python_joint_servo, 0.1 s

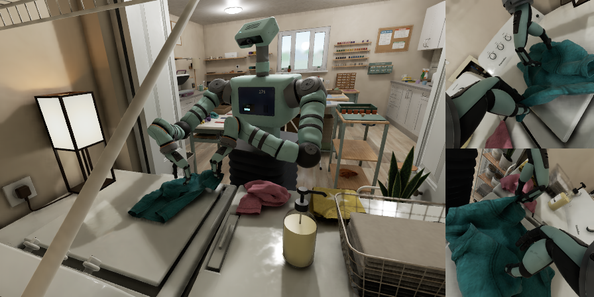R joints 51 23 -26 77 103 -117 -13, 509 -105 75, 1 -19 -98, -3 98 -19, 39, tips 13 13 104, 18 65 105, 3 66 105. L joints 48 22 -55 115 59 -126 118, 425 8 82, 6 -4 -100, -100 0 -6, 0, tips 13 -32 106, 19 -42 106, 5 -40 107. Torso joints 342. Base. Camera 1013 470 470, -76 -55 -35, -57 82 -6
right.servo_j([0.895, 0.409, -0.452, 1.352, 1.802, -2.035, -0.230])
right.gripper.move(0.039)
right.move_thumb(0.013, 0.013, 0.104)
right.move_index(0.018, 0.065, 0.105)
right.move_middle(0.003, 0.066, 0.105)
left.servo_j([0.840, 0.384, -0.959, 2.014, 1.029, -2.206, 2.057])
left.gripper.move(0.000)
left.move_thumb(0.013, -0.032, 0.106)
left.move_index(0.019, -0.042, 0.106)
left.move_middle(0.005, -0.040, 0.107)
torso.move(0.342)
base.move(0.000, 0.000, 0.000)

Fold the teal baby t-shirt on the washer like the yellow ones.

right.servo_j([0.902, 0.404, -0.466, 1.342, 1.820, -2.056, -0.252])
left.servo_j([0.834, 0.382, -0.955, 2.022, 1.036, -2.225, 2.070])
left.move_thumb(0.016, -0.061, 0.093)
left.move_index(0.015, -0.025, 0.098)
left.move_middle(0.004, -0.030, 0.101)
